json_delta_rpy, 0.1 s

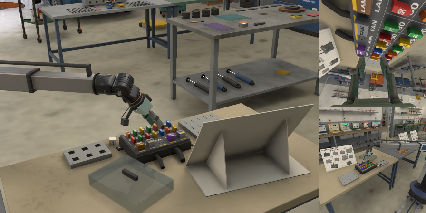R 854 -651 126, 57 -1 -82, -21 97 -15, 39. Base. Camera 234 -1825 812, 44 80 -42, 87 -49 -2

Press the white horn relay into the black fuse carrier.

{"arm": {"position": {"x": -14.6, "y": 15.6, "z": -4.5}, "rotation": {"roll": -2.1, "pitch": 4.2, "yaw": 5.0}, "grip": 0.37}}
